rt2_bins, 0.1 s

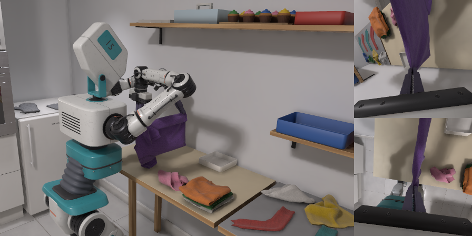R 274 -57 1060, 0 6 -100, 0 -100 -6, 3. L 610 -51 1058, 14 -56 -82, 10 83 -55, 4. Base. Camera -647 -1195 1514, 70 66 -28, 69 -72 4

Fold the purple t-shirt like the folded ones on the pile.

0 128 125 135 129 128 128 255 128 125 135 125 128 127 255 128 128 128
